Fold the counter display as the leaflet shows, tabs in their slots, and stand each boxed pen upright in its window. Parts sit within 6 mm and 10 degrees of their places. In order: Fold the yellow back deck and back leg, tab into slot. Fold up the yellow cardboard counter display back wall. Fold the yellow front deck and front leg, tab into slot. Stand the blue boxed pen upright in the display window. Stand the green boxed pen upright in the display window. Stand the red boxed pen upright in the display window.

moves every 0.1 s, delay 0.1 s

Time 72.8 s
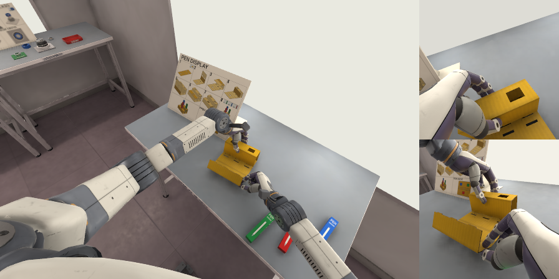C549 R530668341434568533536490593000t513534625i517549623m507544570r490541562l479539556e584631226 L531661382523595478445494417040t515482624i524426625m506426626r490457556l478458551e448609315

R504500506483518509500t506522492i502489495m500500497r500501497l500500498 L499503497502500498500t503480496i499512498m499512496
R505498507483518512500m500500497l500500498e482504510
R505497507483518513500m500500497r500501497l500500498e494500515
R505496507483519513500t507520492m500500497l500501498e502497519
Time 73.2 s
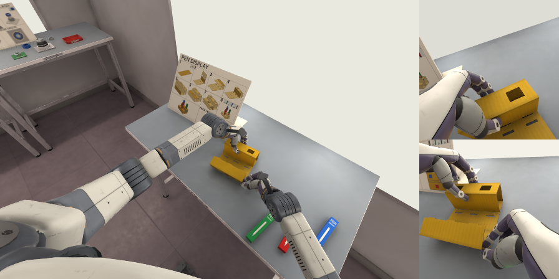C549 R531669343433568531556518580000t513537624i517548623m507544566r490541558l479540553e573634227 L531661381527595483445501417040t515482624i524426625m506426625r490457556l478458551e445611312

R504496508484519512500m500501498r500501498e506495521
R504496508484519512500e508494523
R505496508483519513500e504495523
R505496508483519513500e503494524
